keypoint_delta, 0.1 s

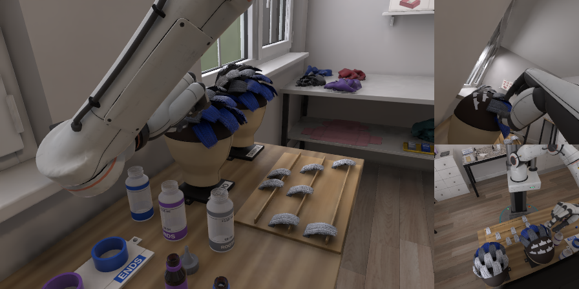R -74 181 617, 29 53 80, 38 -83 41, 20, tips 21 38 176, 21 95 178, 9 64 89, -14 61 80, -31 59 73. Base. Camera 449, -2 39 92, 100 4 0

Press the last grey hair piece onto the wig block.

R523483490487519487494516496t500497500i500503500m500499508r500499502l500499502 B500500500
